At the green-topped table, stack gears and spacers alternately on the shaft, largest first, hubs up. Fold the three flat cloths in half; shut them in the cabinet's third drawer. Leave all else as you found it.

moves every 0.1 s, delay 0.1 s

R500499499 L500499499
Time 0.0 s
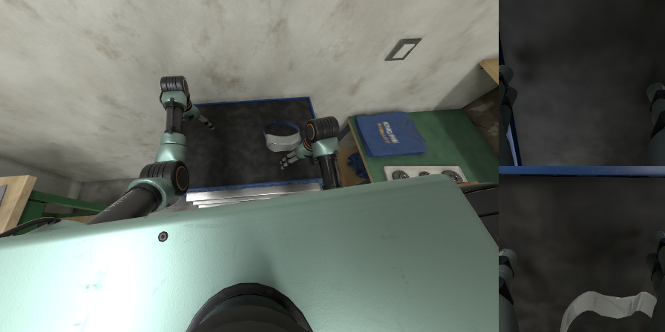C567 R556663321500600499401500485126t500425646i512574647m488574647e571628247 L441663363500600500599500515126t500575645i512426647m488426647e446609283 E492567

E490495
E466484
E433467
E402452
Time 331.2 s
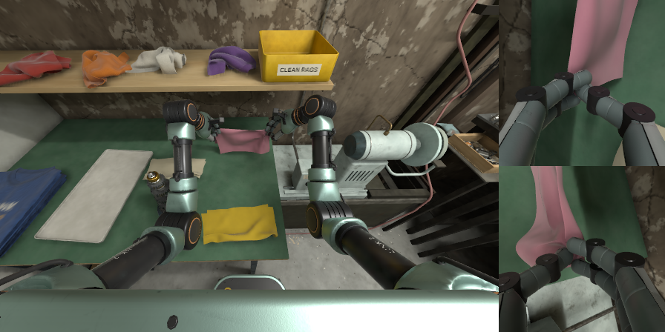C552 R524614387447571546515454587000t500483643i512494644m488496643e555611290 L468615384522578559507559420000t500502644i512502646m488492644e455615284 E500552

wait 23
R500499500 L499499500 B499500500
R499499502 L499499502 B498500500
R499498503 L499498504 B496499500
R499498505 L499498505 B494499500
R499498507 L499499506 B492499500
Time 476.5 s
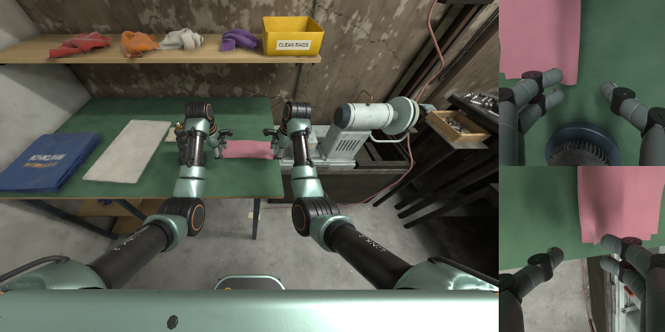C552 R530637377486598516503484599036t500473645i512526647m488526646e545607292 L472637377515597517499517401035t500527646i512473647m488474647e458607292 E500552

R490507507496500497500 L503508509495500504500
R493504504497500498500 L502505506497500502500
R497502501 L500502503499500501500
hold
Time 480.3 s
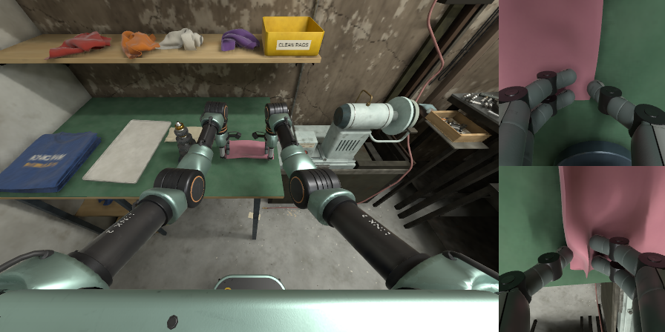C552 R526649382499600502502498600015t500483646i512515647m488517646e542592302 L473649383501600501498501400009t500513646i512487647m488486647e460592303 E500552

R500500499t500505500i500494500m500495500 L500500501t500494500i500506500m500506500
R500500499t500505500i500494500m500495500 L500500501t500494500i500506500m500506500
R501500499t500505500i500494500m500495500 L500499500t500494500i500506500m500506500
R501500499t500505500i500494500m500495500 Lt500495499i500506499m500506499
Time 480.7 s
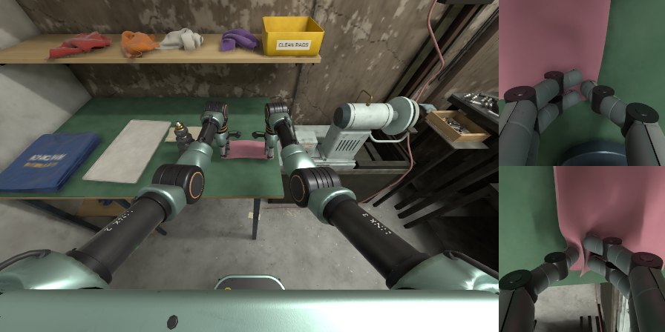C552 R526649383499600502502498600004t500489646i512509647m488512647e542591303 L473648384501600501498501400000t500506646i512493647m488492647e459590305 E500552

Rt500506500i500494499m500495500 Lm500507499
Rt500507499i500493499m500495500 L500500498t500492496i500506497m500506497
Rt500502499i500497499m500494500 Lt500484492i500512494m500512494
Rm500493499 Lt500478487i500518491m500517491
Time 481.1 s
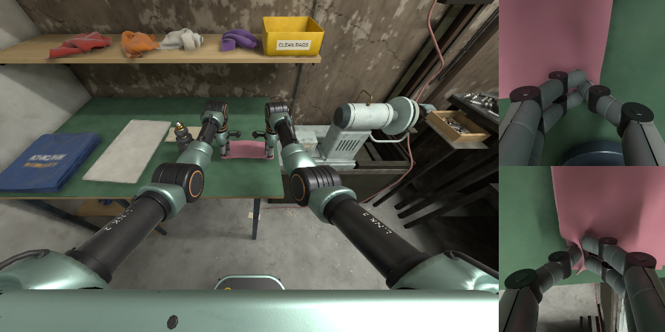C552 R526648383499600502502498600000t500491647i512507648m488509648e542590303 L473648384501600501497501400000t500504646i512496647m488496647e459589305 E500552

R500501498t500511495i500491496m500493497 Lt500479487i500517491
Rt500519491i500485493m500488494
Rt500526486i500480490m500483491 Lt500482489
Rt500526486
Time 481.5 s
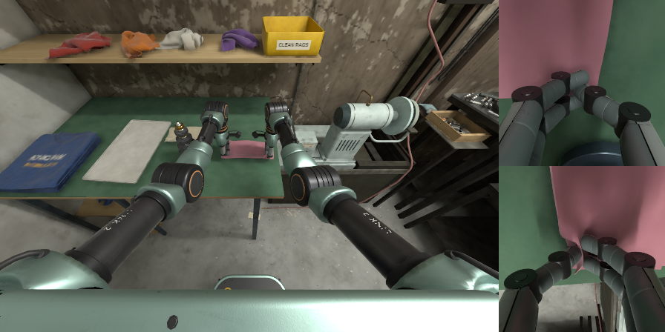C552 R526648383499600502502498600000t500491647i512506648m488508647e542590303 L473649384501600501498501400000t500499644i512499646m488499645e459589305 E500552

hold
Rm500483491
hold
L500498498t500484490i500513493m500512494
L500495498t500497496i500502497m500501498
L500493499t500518501i500484501m500483501
L500491499t500525501i500477501m500475501
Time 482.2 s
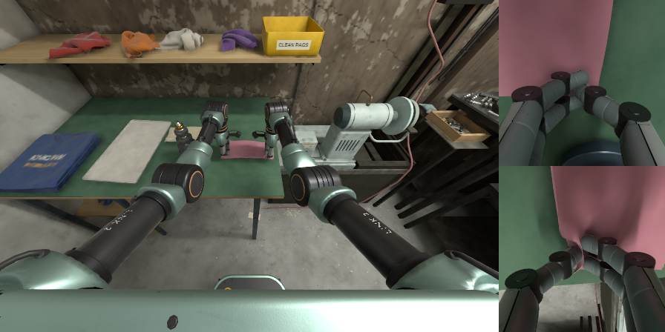C552 R526648383499600502502498600000t500492647i512506648m488507647e542590303 L473648384501600501498501400000t500500644i512498646m488499645e459589305 E500552

L500492498i500480501
L500495497t500518501i500484501m500484501
L500498496i500491500
L500499496
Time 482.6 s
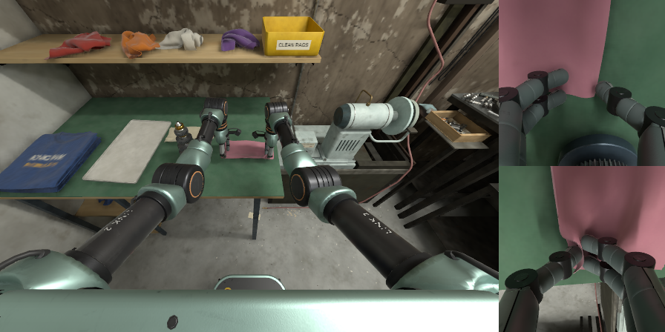C552 R526648383499600502502498600000t500492647i512506648m488507647e542590303 L473645384501600501498501400030t500524645i512477646m488475647e459589305 E500552

hold
hold
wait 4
L499500498t500499500i500501500
L499502498t500494499i500504499m500505499
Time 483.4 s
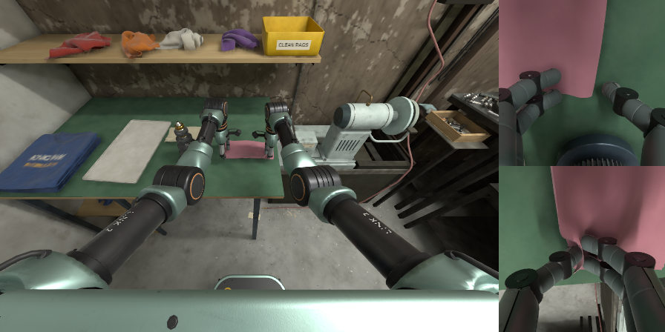C552 R526648383499600502502498600000t500492647i512506648m488507647e542590303 L474645383501600501498501400040t500529645i512472647m488472647e460590304 E500552

L500503498501500501500t500497500i500503500m500504500
L500504498t500494499i500505499m500505499
L500504498501500500500t500487496i500511497m500510497
L500504498t500497500i500502500m500502500
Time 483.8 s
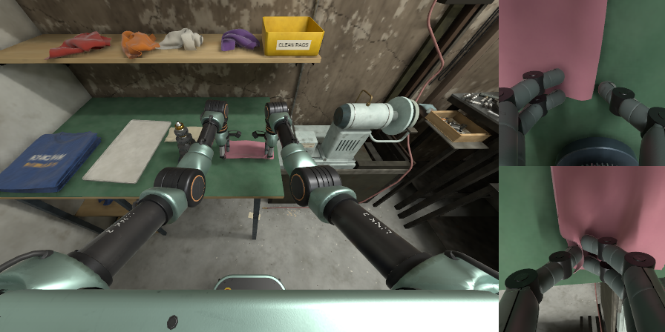C552 R526648383499600502502498600000t500492647i512506648m488507647e542590303 L473647383501600502498502400030t500524645i512476646m488477646e460592303 E500552

L500503498501500500500t500503501i500498501m500498501
L500503498
hold
Lt500502501m500497501
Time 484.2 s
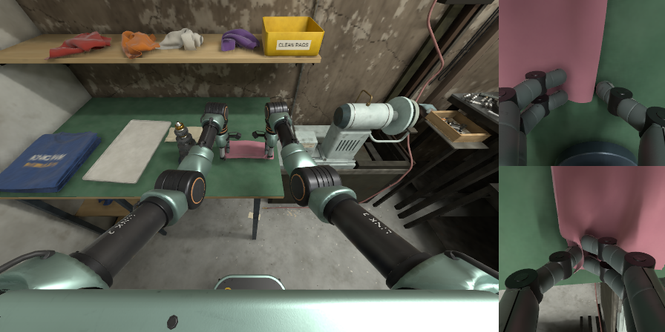C552 R526648383499600502502498600000t500492647i512506648m488507647e542590303 L473649383501600503498503400028t500524645i512477646m488479646e460593303 E500552

hold
Lm500496501
Lt500496500i500503500m500502501
L500500500t500495500i500504500m500503501
L500500501t500495500m500504501
Lt500495500i500504500m500504500
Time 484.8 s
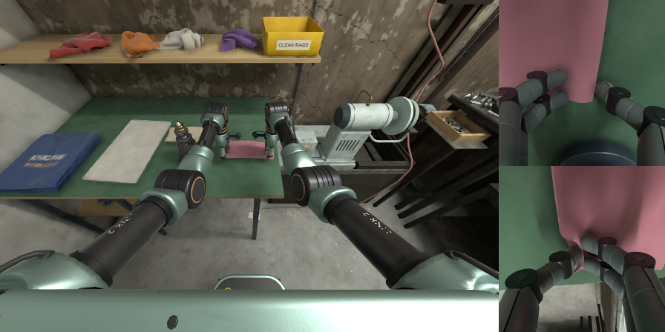C552 R526648383499600502502498600000t500492647i512506648m488507647e542590304 L473649384501600503498503400024t500521645i512479646m488480646e460593303 E500552

L500500500t500495500i500504500m500505500
L500501500t500495500i500504500m500505500
L500501500t500495500i500504500m500505500
L500501500t500494500i500504500m500505500
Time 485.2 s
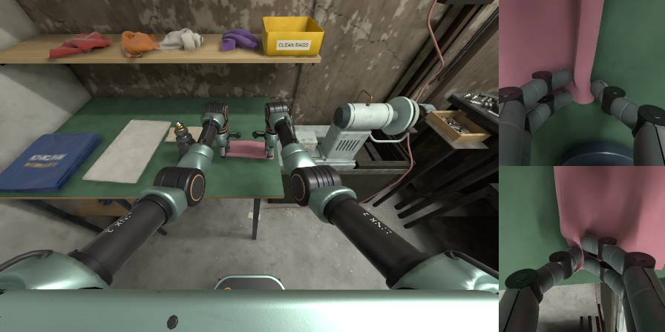C552 R526648383499600502502498600000t500492647i512506648m488507647e542590304 L473649384501600503498503400016t500517646i512483646m488484647e460591304 E500552

L500501500t500494499i500504500m500505500
L500501500t500493499i500505500m500505500
L500501500t500497499i500505500m500505500
L500501501i500506500m500505500
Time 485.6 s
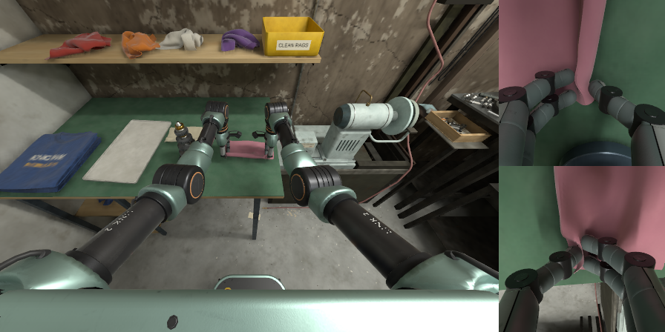C552 R526648383499600502502498600000t500492647i512506648m488508647e542590304 L474649385501600503497503400011t500515647i512485647m488488647e460590305 E500552

Li500507500m500506500
Li500507499m500506500
Li500508499m500506500
Li500503499m500506500
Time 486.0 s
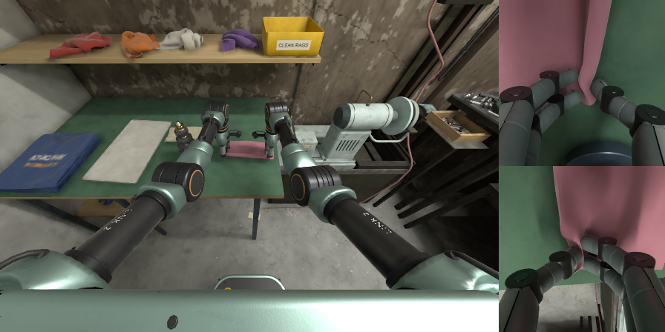C552 R526648383499600502502498600000t500492647i512506648m488508647e542590304 L474649386501600503498503400009t500517647i512488648m488493647e459588305 E500552

Li500504498m500502499
Lt500487495i500510496m500507497
Lt500479491i500516493m500512494
Lt500474487i500520491m500515492
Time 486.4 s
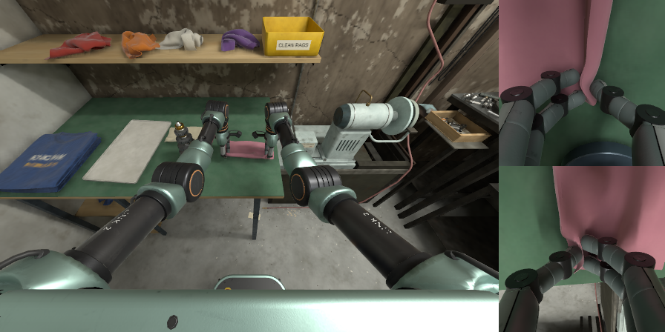C552 R526648383499600502502498600000t500492647i512506648m488508647e542590304 L474649386501600503498503400004t500515646i512490647m488498646e459589305 E500552

L499501499t500476488
hold
Lt500481490
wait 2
R501498499501500500500 L500499497500500500500
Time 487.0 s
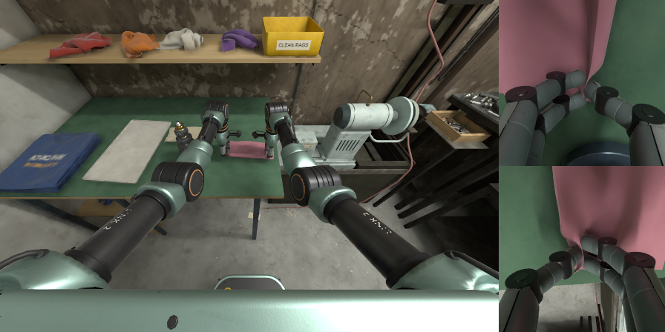C552 R526648383499600502502498600000t500492647i512506648m488508647e542590304 L474649386501600503498503400000t500510644i512495645m488499645e459588305 E500552

R501495499502500501500 L499496498501500499500
R500491500503500502500 L499492498503500499500
R500487501505500502500 L499488499504500499500i500513494
R501483501506500503500 L500485499505500498500
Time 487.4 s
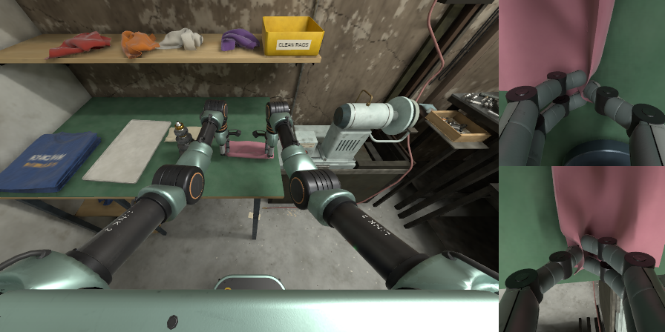C552 R526647383497600504502496600000t500492647i512506648m488507647e542593302 L473647386502600505498505400000t500510644i512496645m488499645e459591303 E500552

R501481502506500503500 L500481500506500497500
R501481503507500503500 L500480501506500497500
R501480503508500503500i500480490 L500480502507500497500
R502480503509500503500 L500480502508499497500
